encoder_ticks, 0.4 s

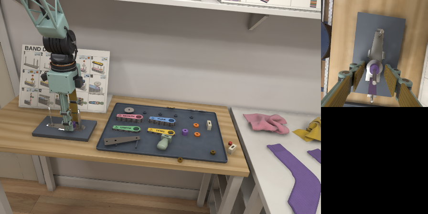R joints 1 33 117 0 30 89, 697 -15 50, 0 0 -100, 100 0 0, 56. Torso joints 23. Base. Camera -104 -395 644, 86 1 -52, 6 -100 8
2061,2423,3376,2043,2392,3064,56,23,0,0,2048

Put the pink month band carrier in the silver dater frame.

2090,2420,3368,2044,2404,3034,56,23,0,0,2048
